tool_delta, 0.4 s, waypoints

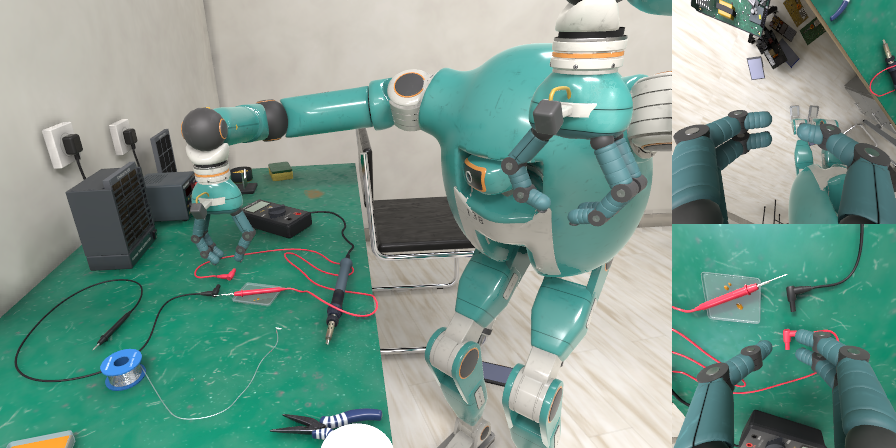R -227 393 768, 1 100 0, -99 1 14, 25, tips 0 -22 146, 12 20 147, -12 20 147. L 226 205 448, -1 100 0, -67 -1 74, 24, tips 0 22 130, 12 -20 131, -12 -19 130. Camera 451, -2 41 91, 100 6 0

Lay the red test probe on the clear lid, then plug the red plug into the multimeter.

R495507533500500501501t500500500i500501500m500501500 L500500500500500500501t500500500i500500500m500500500
